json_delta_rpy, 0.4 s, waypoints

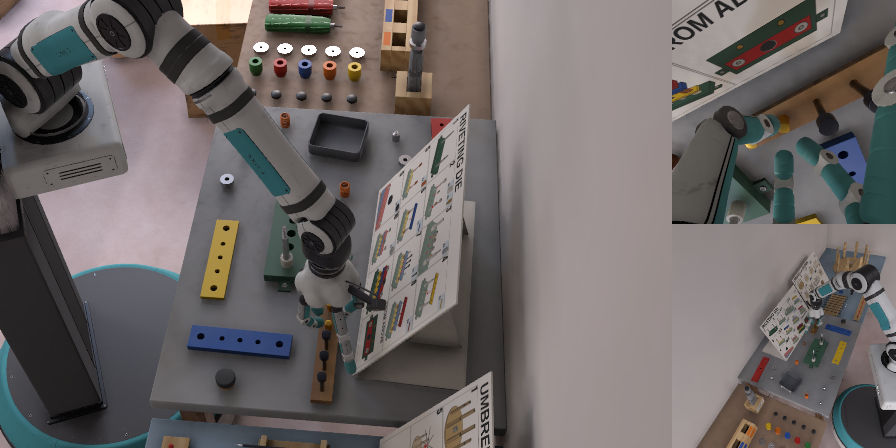R 430 -437 58, 0 0 -100, -95 30 0, 23, tips 0 -19 147, 111 -36 131, 11 15 146, -12 16 147, -113 -36 129. Base. Camera 191 -1216 1346, 19 59 -79, 95 -31 0

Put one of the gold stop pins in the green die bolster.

{"arm": {"position": {"x": 0.0, "y": 0.5, "z": -20.1}, "thumb": {"thumb_x": 0.0, "thumb_y": 1.0, "thumb_z": 0.0}, "index": {"index_x": 2.2, "index_y": -0.7, "index_z": -2.3}, "middle": {"middle_x": 0.1, "middle_y": 0.4, "middle_z": 0.2}, "ring": {"ring_x": 0.1, "ring_y": -0.5, "ring_z": -0.5}, "little": {"little_x": -0.3, "little_y": -0.1, "little_z": -0.3}}}
